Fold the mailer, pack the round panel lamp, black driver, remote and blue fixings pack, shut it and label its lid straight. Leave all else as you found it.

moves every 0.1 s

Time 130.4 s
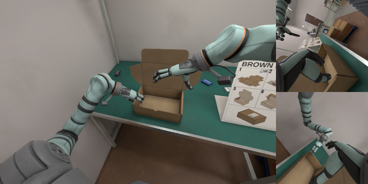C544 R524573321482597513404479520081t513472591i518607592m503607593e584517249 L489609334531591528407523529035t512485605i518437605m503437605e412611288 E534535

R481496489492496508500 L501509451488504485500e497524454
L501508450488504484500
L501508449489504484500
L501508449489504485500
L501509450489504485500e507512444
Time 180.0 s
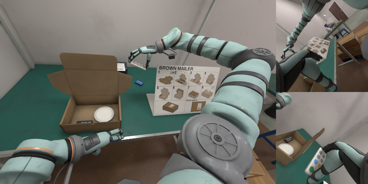C543 R513571366465594498406465494081t513490603i518586605m503587605e593531316 L492604280530593523426538444081t513509604i518414605m503411605e428615210 E454535

R508509447500500510500
R503513448499499509500
R491519454499498504500
R479523462499497498500
R467524473500497492500
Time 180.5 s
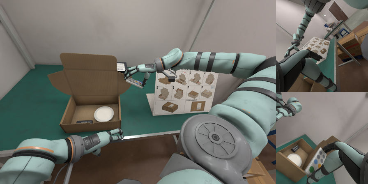C543 R507581343460592497409460492081t513490603i518586605m503587605e602530306 L492604281530593523426538444081t513509604i518414605m503411605e427615211 E454535

R459524482501497487500
R454523486502497485500
R453522488502497484500
R453522488502497485500e454515540
R455524487503497486500
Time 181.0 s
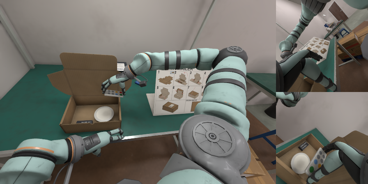C543 R483596336487599497402487485081t513490603i518586605m503587605e583534325 L492604281530593523426538444081t513509604i518414605m503411605e427615211 E454535

R461528486503498487500
R469534487503499490500
R481538491502499495500
R493541496
R500542498501500499500
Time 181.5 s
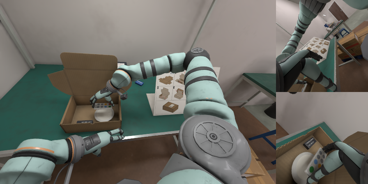C543 R473617331500600499401500483081t513490603i518586605m503587605e563542336 L492604281530593523426538444081t513509604i518414605m503411605e428615211 E454535

R501539499
R500531499
R500522499
R501511499
R501502499
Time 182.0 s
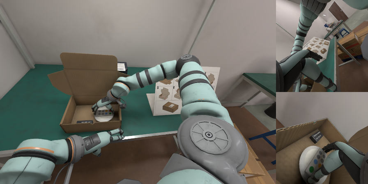C543 R473630331500600500401500483081t513490603i518586605m503587605e559550338 L492604281530593523426538444081t513509604i518414605m503411605e428615211 E454535

hold
hold
E501500
E514500
E539500
E571500
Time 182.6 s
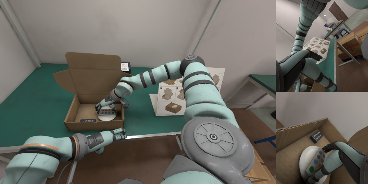C544 R479630333500600500401500489081t513490603i518586605m503587605e565550334 L496604281531593521423538449081t513509604i518414605m503411605e427615215 E458535

E602500
E627500
E645500
E654500
E653500
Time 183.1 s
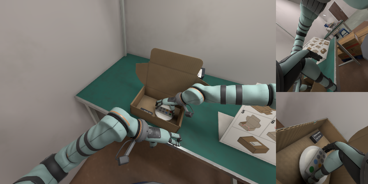C547 R552628324500600500415500553081t513490603i518586605m503587605e620549271 L533603273538593497408538507081t513509604i518414605m503411605e438614264 E496535

E641500
E621500
E593500
R499499499500500500500 E559500
hold
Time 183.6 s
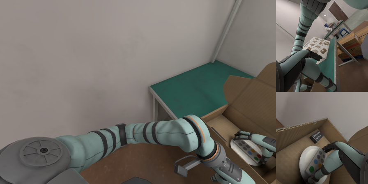C545 R601629277500600500461500592081t513490603i518586605m503587605e627550194 L556604246529593476429538559081t513509604i518414605m503411605e473615293 E532535

hold
hold
hold
hold
hold
Rt501513503i499491502m501497501 L496476501e507479523
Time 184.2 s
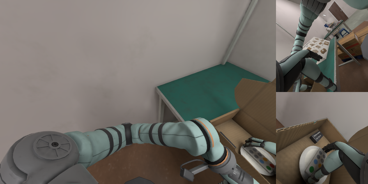C545 R603630273500600500465500594081t513490603i518586605m503587605e625550189 L557603244528593474431538562081t513509604i518414605m503411605e476615294 E534535

R499498499t500506502i500496501m500499501 L492454503e516462536
R500499499t500499500i501500500m500501500 L490447505e518460531
Ri500501500 L489447505e517461525
R499496500t500499499i500501500m500502500 L487448505e513460523
R498489500t500498499i499502500m500502500 L485449506e509459523
